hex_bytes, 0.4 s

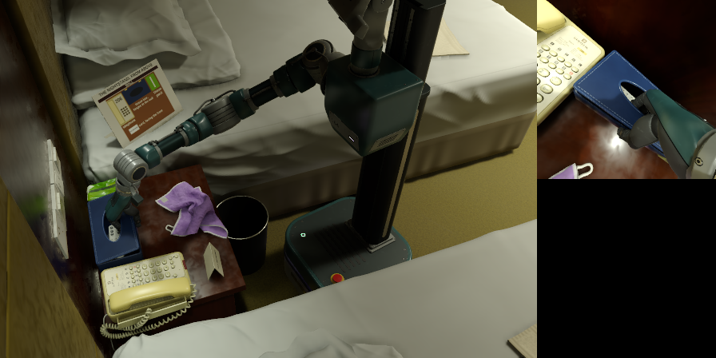R -411 1163 918, 27 96 9, -88 29 -38, 6, tips 15 32 124, 21 55 124, 4 50 123, -12 50 120, -27 65 108. Base. Camera 1212, 0 72 69, 100 1 0

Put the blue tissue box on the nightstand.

7FB8167D4800800800AC98047438017FA90280F80B8CA80E8008C980B804897800800800800
